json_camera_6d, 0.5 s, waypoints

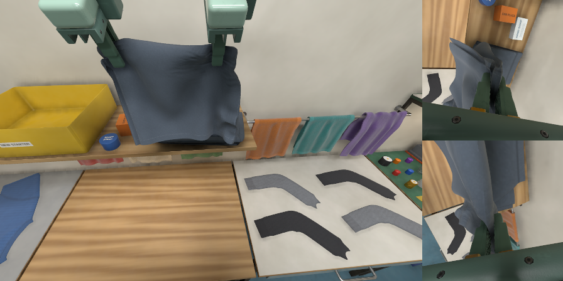R 11 -164 323, -4 35 94, -8 -94 34, 7. L -176 -158 313, -4 35 94, -8 -94 34, 9. Base. Head 0 42. Camera 832, 0 -74 -67
{"right": {"position": [0.011, -0.164, 0.323], "rotation": [-0.996, 0.064, -0.068, -0.083, -0.936, 0.343], "gripper": 0.007}, "left": {"position": [-0.176, -0.158, 0.313], "rotation": [-0.996, 0.060, -0.062, -0.077, -0.936, 0.344], "gripper": 0.009}, "base": [0.000, 0.000, 0.000], "head": [0.000, 0.734]}

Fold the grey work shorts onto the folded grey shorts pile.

{"right": {"position": [0.011, -0.165, 0.322], "rotation": [-0.996, 0.064, -0.068, -0.083, -0.937, 0.340], "gripper": 0.004}, "left": {"position": [-0.177, -0.158, 0.312], "rotation": [-0.996, 0.060, -0.062, -0.078, -0.936, 0.343], "gripper": 0.006}, "base": [0.000, 0.000, 0.000], "head": [0.000, 0.734]}
